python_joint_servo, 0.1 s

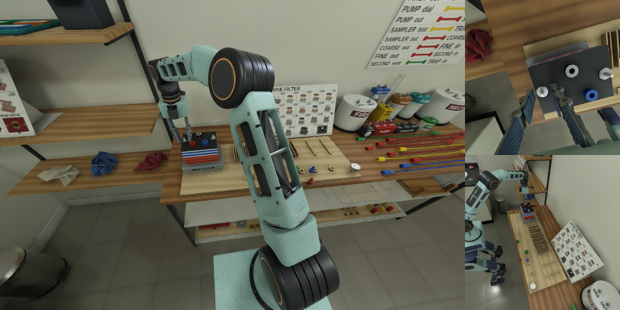R joints -12 41 26 68 -18 75 38, 563 269 184, 0 -1 -100, -2 -100 1, 35. Torso joints 352. Base. Camera -1 124 639, 68 -9 -73, -14 -99 0
arm.servo_j([-0.214, 0.720, 0.451, 1.189, -0.308, 1.300, 0.669])
arm.gripper.move(0.035)
torso.move(0.352)
base.move(0.000, 0.000, 0.000)

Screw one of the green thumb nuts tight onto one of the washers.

arm.servo_j([-0.214, 0.717, 0.451, 1.185, -0.307, 1.307, 0.668])
